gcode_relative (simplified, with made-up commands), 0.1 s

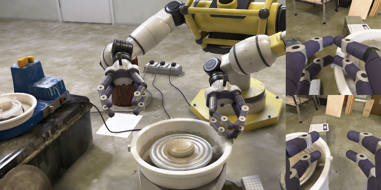R 1103 -115 535, 79 48 -38, 52 -85 0, 70, tips 29 -48 235, 29 48 235, -29 48 235, -29 -48 235. L 936 269 429, 79 49 -37, 53 -85 0, 0, tips 30 12 234, 29 -10 234, -29 -11 234, -29 10 235. Camera 2122 638 1189, -76 -49 -44, -51 86 -8

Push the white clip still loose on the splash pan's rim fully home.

T1 G91 G1 X0.0 Y0.0 Z0.0 A0.0 B0.0 C0.0 S69.8
T2 G91 G1 X0.0 Y0.0 Z-0.9
